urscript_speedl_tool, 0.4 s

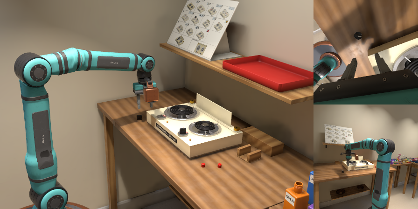R -63 725 1771, 0 100 -1, 95 0 30, 53. Base. Camera 826, 0 38 93, 100 1 0

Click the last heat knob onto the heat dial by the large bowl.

speedl(in_tool([0.084, -0.017, 0.081, 0.00, 0.00, -0.23]), a=5)
rq_move(133)
set_base([0.000, 0.000, 0.000])
